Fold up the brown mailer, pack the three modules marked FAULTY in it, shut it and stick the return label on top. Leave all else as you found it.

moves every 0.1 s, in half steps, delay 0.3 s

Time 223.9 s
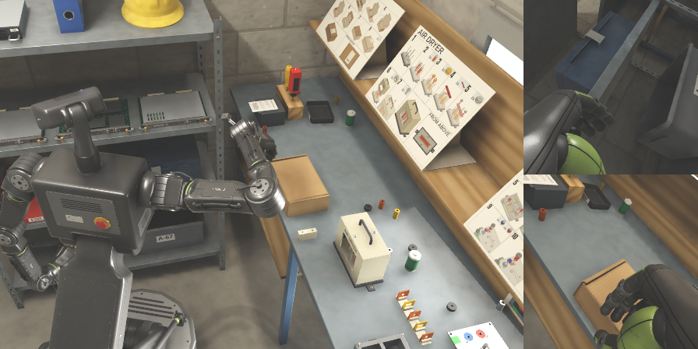C542 R513775578491599512571498570017t515531624i521562625m504563625r487563622l473565609e519729480 L328914574505567574441562448065t515493624i521413625m504413625r487413622l473411609e302823526

R438518539501470515500e520556550
R428514541502466512500e518550557
R424506542503464508500e512536564
R421502541501462504500e511528571
R420496537502460499500e506518575 Le502502499
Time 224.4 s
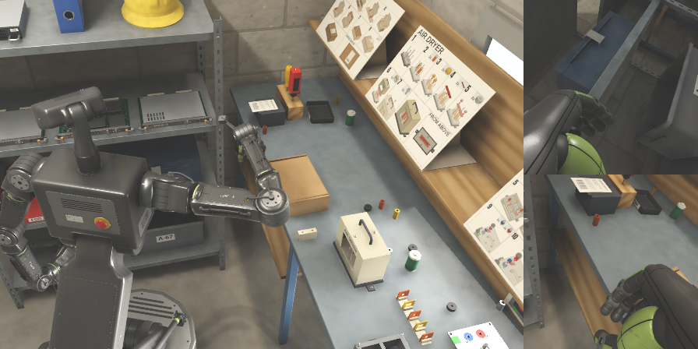C542 R499782586472596509552508585017t515531624i521562625m504563625r487563622l473565609e525746490 L328914574505567574441562448065t515493624i521413625m504413625r487413622l473411609e303823526

R421490535502460495500e501504574
R424486530502462493500e497490573 Le500500500
R428486524500464489500e493480568
R437482519503466484500e491474563
R443484514503468484500e488468555
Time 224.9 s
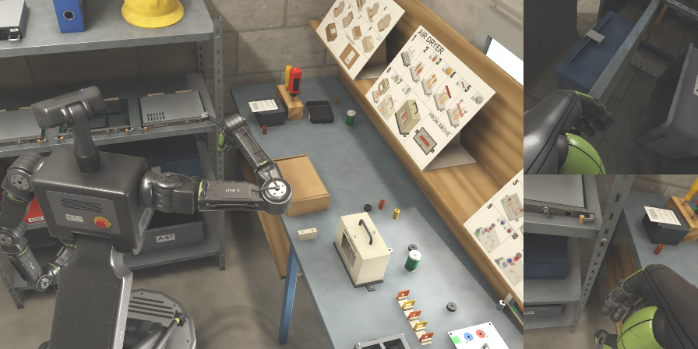C542 R477782596469595499518507598017t515531624i521562625m504563625r487563622l473565609e527752509 L328914574505567574442562448065t515493624i521413625m504413625r487413622l473411609e304823526

R453486512501472485500e486466550
R461486510500474483500e486464543
R469488507500478483500e485460535
R476488504501484485500e488466526
R482490502502486487500e487472522
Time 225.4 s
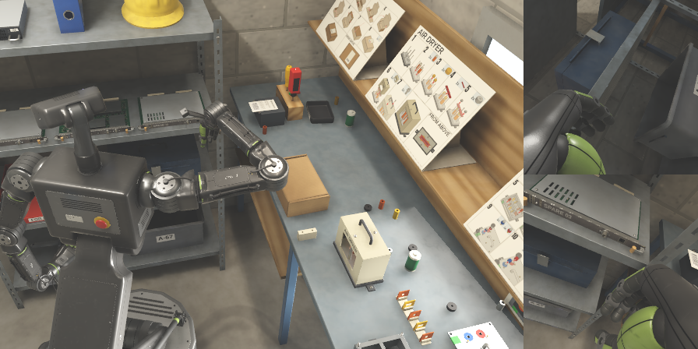C542 R461778601484598492487506599017t515531624i521562625m504563625r487563622l473565609e525745526 L328914574505567574441562448065t515493624i521413625m504413625r487413622l473411609e302823526

R488492502502488489500e488476515
R492492503501492491500e493480509
hold
R498498501499498498500
hold
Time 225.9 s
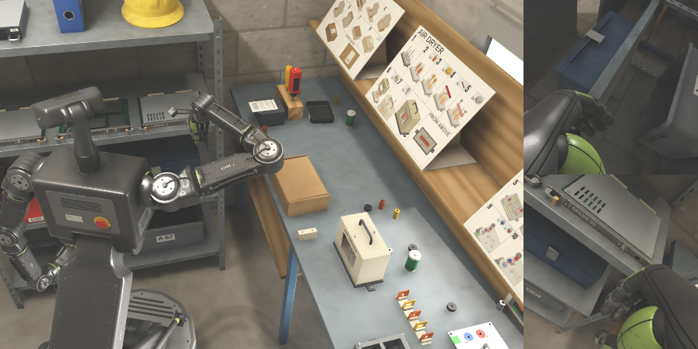C542 R456776602500600492472508596017t515531624i521562625m504563625r487563622l473565609e521736534 L328914574505567574441562448065t515493624i521413625m504413625r487413622l473411609e302823526

hold
hold
hold
R499498498
hold
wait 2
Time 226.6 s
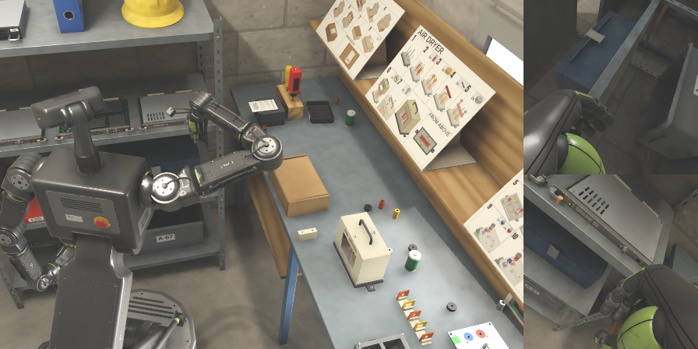C542 R455775602503600491470509595017t515531624i521562625m504563625r487563622l473565609e520734535 L328914574505567574442562448065t515493624i521413625m504413625r487413622l473411609e303823526

B500497499
B500490496
R504500499 B499481493
B498471489
B497463486
B497455483
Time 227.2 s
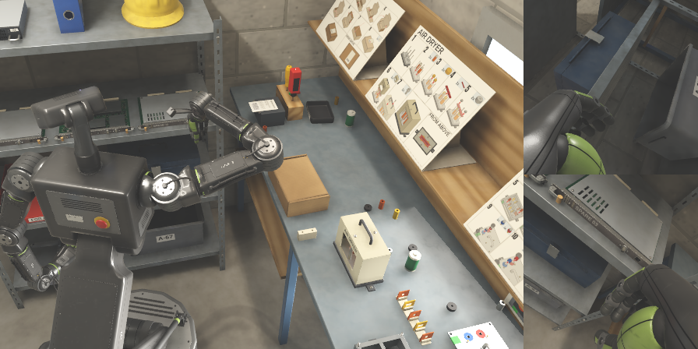C542 R456775602503600491470509595017t515531624i521562625m504563625r487563622l473565609e522734534 L329914574505567574441562448065t515493624i521413625m504413625r487413622l473411609e304823526

B497449481
B496444479
B496439477
B495437477
B495436476
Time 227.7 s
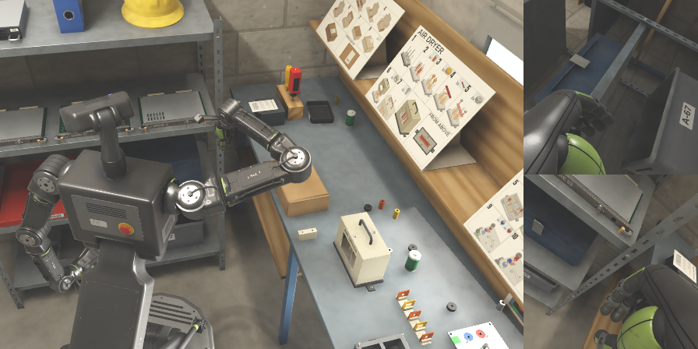C542 R484775593502600491476509597017t515531624i521562625m504563625r487563622l473565609e545735521 L355914572509567574438562451065t515493624i521413625m504413625r487413622l473411609e327823526

B495438476
B496438476
B496442478
B496447480
B497452482
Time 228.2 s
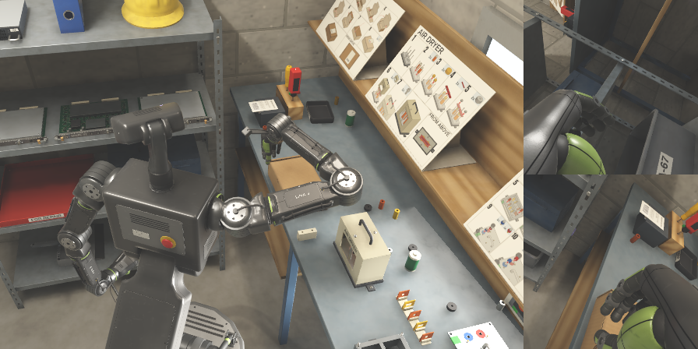C542 R525775575501600491485509598017t515531624i521562625m504563625r487563622l473565609e579735499 L395914567516567572434562457065t515493624i521413625m504413625r487413622l473411609e363823523

B498459485
B498468488
B498477491
B499486495
hold
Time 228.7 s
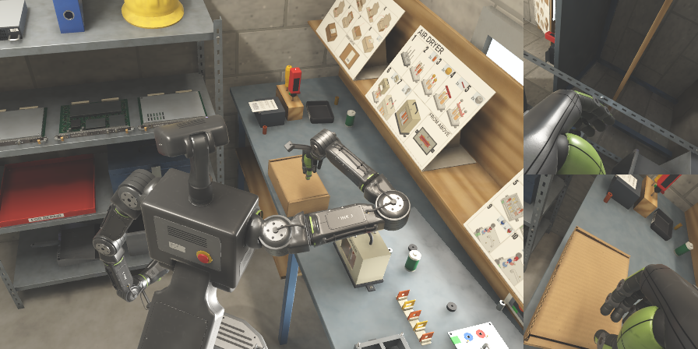C542 R558775558500600491492509599017t515531624i521562625m504563625r487563622l473565609e606735478 L427914560521567571431562462065t515493624i521413625m504413625r487413622l473411609e392823519

hold
hold
hold
hold
hold
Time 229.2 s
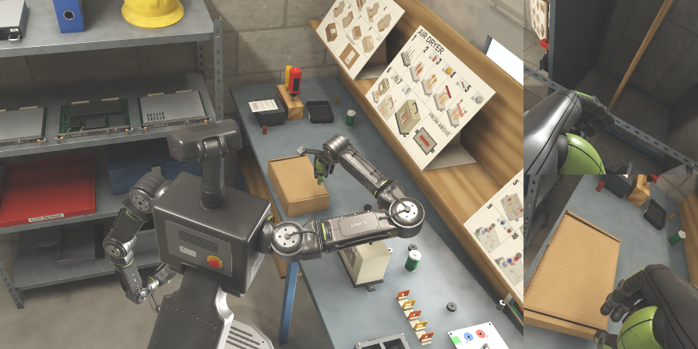C542 R565775554500600491494509599017t515531624i521562625m504563625r487563622l473565609e612734473 L435914558523567571431562463065t515493624i521413625m504413625r487413622l473411609e399823517

hold
hold
L501494504t500498500i500502500m500501500r500501500l500499500
L514468522497506497500t500487500i500512500m500512500r500512500l500510500
L529440540494510494500
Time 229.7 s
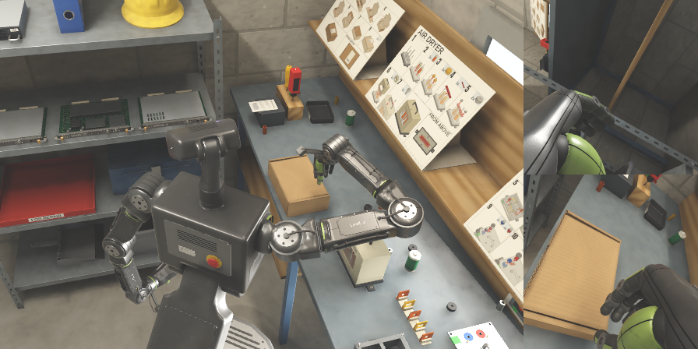C542 R565775554500600491494509599017t515531624i521562625m504563625r487563622l473565609e612735473 L435914558523567571431562463065t515493624i521413625m504413625r487413622l473411609e398823517

L537424550491514493500t500494500i500503500m500501500r500505500l499506499
L541418555491514493500t500501500i500501500m500501500r500501500
L541416555494514494500t500495500i500504500m500503500r500502500l500502500
L543416555495512493500t502479496i500513498m500509499
L544416557495510493500t500499500i500501500m500501500
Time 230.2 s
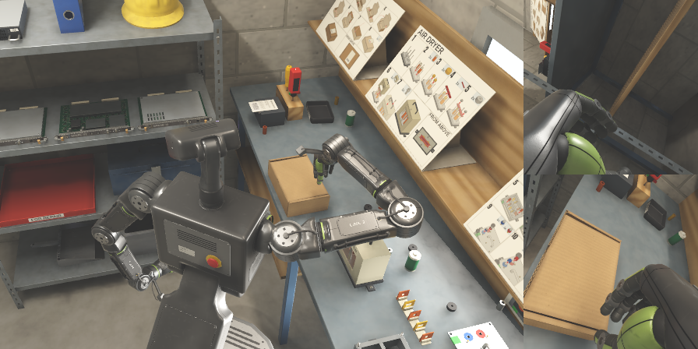C542 R565775554500600491494509599017t515531624i521562625m504563625r487563622l473565609e612735473 L439905563528569567431563465044t515482624i521424625m504423625r487423622l473421609e387814526

L544416558497510492500t500505501m500500501
L543418559500508494500m500498501
L543420559500506494500
L544420558502502495500
L546420558505500496500
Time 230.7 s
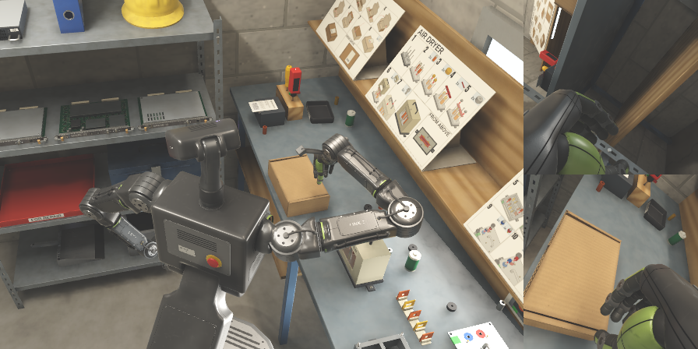C542 R565775554500600491494509599017t515531624i521562625m504563625r487563622l473565609e612735473 L453881580539571559430565469036t515477624i521427625m504426625r487425622l473423609e378799539

L546422558507500495500
L544424558509498495500
L546422558509496497500
L547422555509494497500
L547422555511494496500
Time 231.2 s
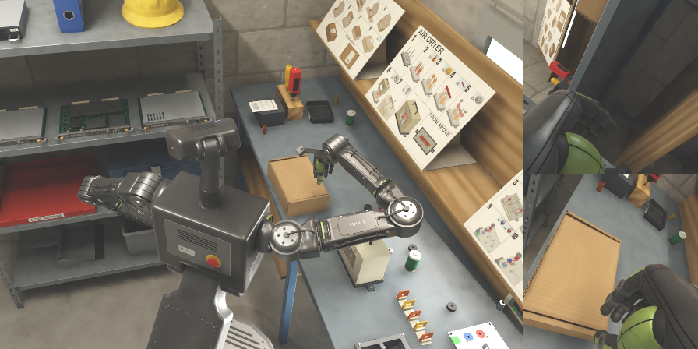C542 R565775554500600491494509599017t515531624i521562625m504563625r487563622l473565609e612735473 L464861595543568559432568472040t515480625i521426625m504425626r487425622l473423609e376791545

L547422553512496498500
L549420553510496498500e523498530
L548418551510496498500e525494534
L549418548509498501500e527492535
L549416548506498504500e530484542
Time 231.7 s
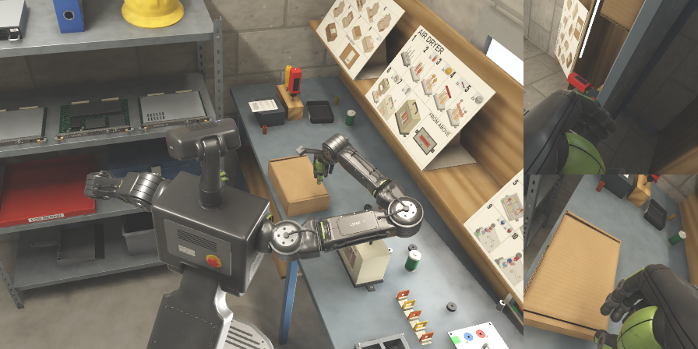C542 R565775554500600491494509599017t515531624i521562625m504563625r487563622l473565609e612735473 L479837613543560568436573476040t515480625i521426625m504425626r487425622l473423609e380791550

L547420555505494509500e538474552
L547430566505488513500e549468559
L542440576506482517500e560464561
L539448584507478519500
L533458580507476519500
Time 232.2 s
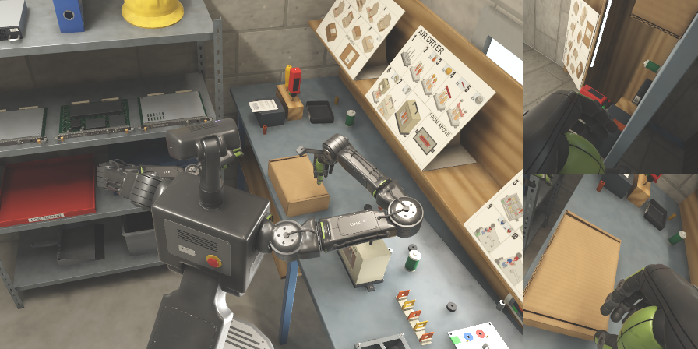C542 R565776554500600491494509599017t515531624i521562625m504563625r487563622l473565609e612735473 L492815627538557573434572478040t515480625i521426625m504425626r487425622l473423609e388787562

L525466570506478517500
L520470563505480515500
L522470562505480513500
L523470564505480513500e572472529
L524472566505480513500
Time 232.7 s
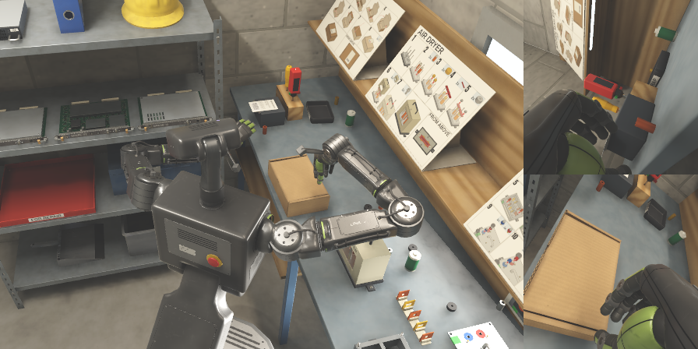C542 R565776554500600491494509599017t515531624i521562625m504563625r487563622l473565609e612734473 L501802650513557581428562468040t515480625i521426625m504425626r487425622l473423609e406779576

L523472564505480515500
L522474562505482515500
L514480544503488509500
L504490516501494504500
L498496501
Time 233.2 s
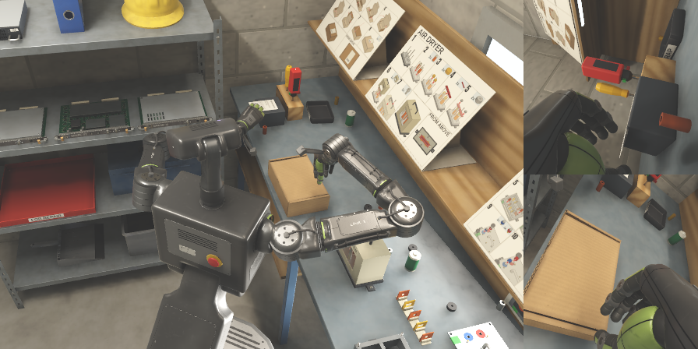C542 R565776554500600491494509599017t515531624i521562625m504563625r487563622l473565609e612734473 L507795668490553584428554457040t515480625i521426625m504425626r487425622l473423609e426772583

hold
hold
hold
hold
L497498497
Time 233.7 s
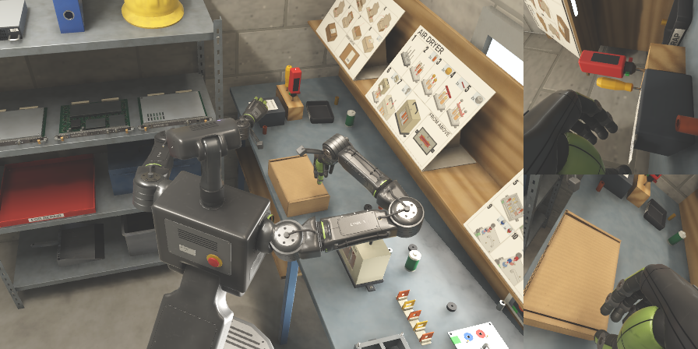C542 R565775554500600491494509599017t515531624i521562625m504563625r487563622l473565609e612734473 L509792674482552584428551453040t515480625i521426625m504425626r487425622l473423609e434771584

hold
L497496497
hold
hold
L500508511
L500520523
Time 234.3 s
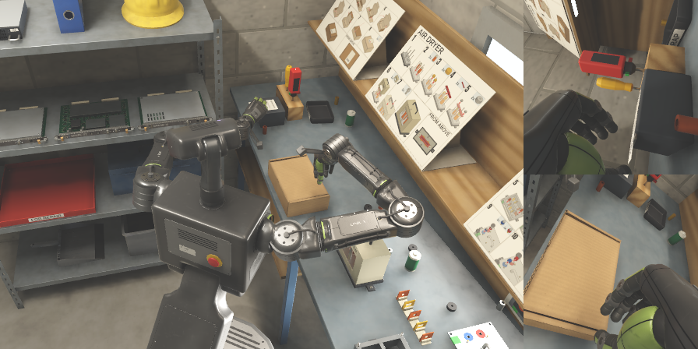C542 R565776554500600491494509599017t515531624i521562625m504563625r487563622l473565609e612735473 L509792674483552584428551453040t515480625i521426625m504425626r487425622l473423609e434771584

L501522527
L501514527
L505506526
L507500525
L508496527
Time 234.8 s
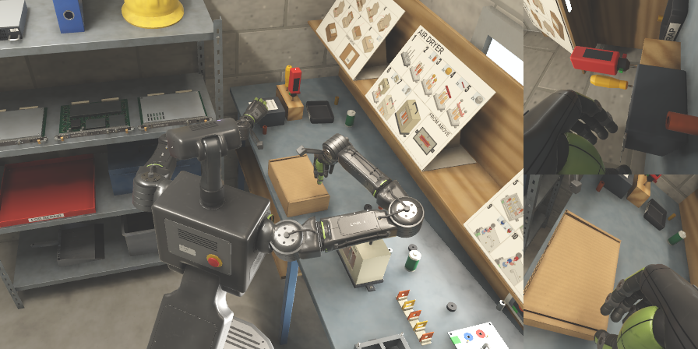C542 R565776554500600491494509599017t515531624i521562625m504563625r487563622l473565609e612735473 L509796679483552584428551453040t515480625i521426625m504425626r487425622l473423609e437772583

L507496525
L503496514
hold
hold
L497498499
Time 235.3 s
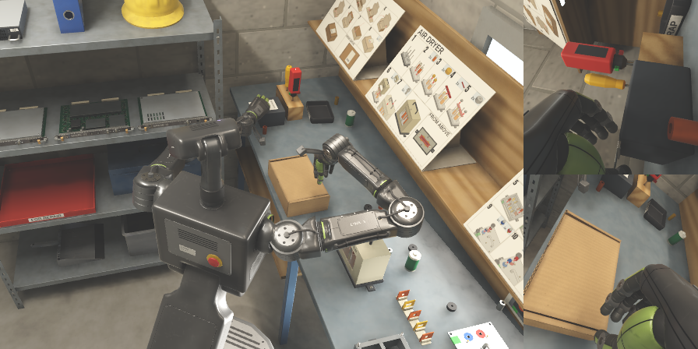C542 R565776554500600491494509599017t515531624i521562625m504563625r487563622l473565609e612734473 L512797686483552584428551453040t515480625i521426625m504425626r487425622l473423609e447772582

hold
hold
Lt500494500i500505500m500506500r500505500l500504500
L497496497
Lt500494500i500505500m500506500r500505500l500504500
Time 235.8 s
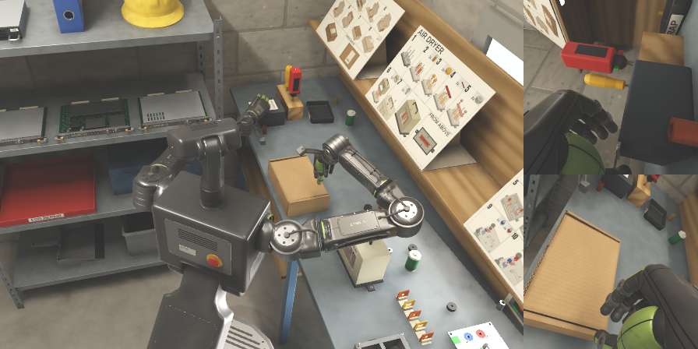C542 R565775554500600491494509599017t515531624i521562625m504563625r487563622l473565609e612734473 L512797687483552584428551453040t515480625i521426625m504425626r487425622l473423609e448772582

Lt500495500i500505500m500506500r500506500l500505500
Lt499495500i500505500m500506500r500505500
Lt499495500i500505500m500506500r500506500l500505500
Lt500495500i500505500m500506500r500506500l500505500
Lt500495500i500505500m500506500r500506500l500505500
